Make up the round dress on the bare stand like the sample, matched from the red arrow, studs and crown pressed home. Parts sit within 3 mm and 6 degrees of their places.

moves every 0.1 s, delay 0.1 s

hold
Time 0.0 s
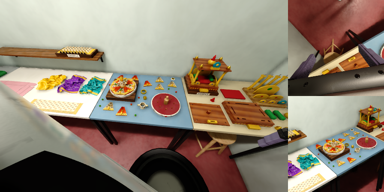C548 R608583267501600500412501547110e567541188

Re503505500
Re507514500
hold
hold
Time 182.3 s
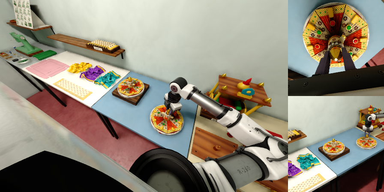C547 R539633338500600501533501406029e594580266

R500502499e501498498
hold
hold
R500500500500500500500
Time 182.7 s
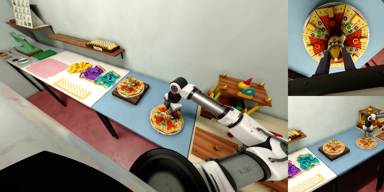C548 R539632337500600501533501406029e594579265

hold
hold
hold
R500500500500500500533
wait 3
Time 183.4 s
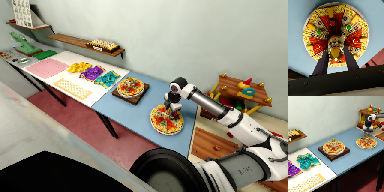C548 R539632337500600501533501406052e594579265

hold
hold
R500497500
R500489500
R502476500
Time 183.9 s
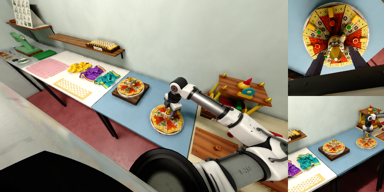C548 R539632337500600501533501406062e594579265

R506459502499500500500
R514449505e500472499
R523447509e499467497
R527454510e498461492
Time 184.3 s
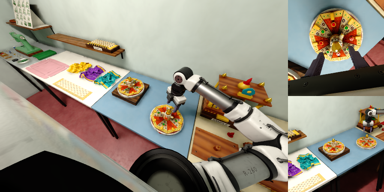C548 R541616338500600500533500406062e594571265

R521468508e497468494
R513482505
R505492502
hold
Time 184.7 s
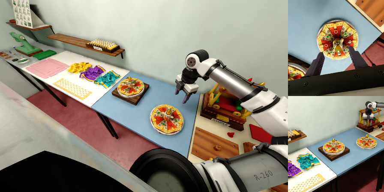C548 R550601341500600500534500406062e593559263

hold
R500501500
hold
hold
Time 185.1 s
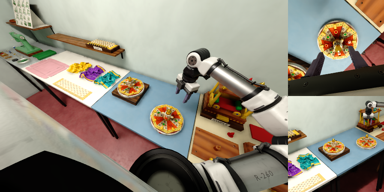C548 R550601341500600500534500406062e593558263

hold
hold
hold
hold
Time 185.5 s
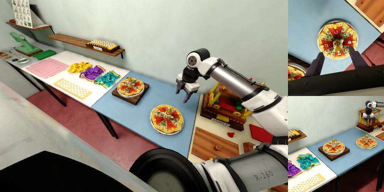C548 R550601341500600500534500406062e593558263

done
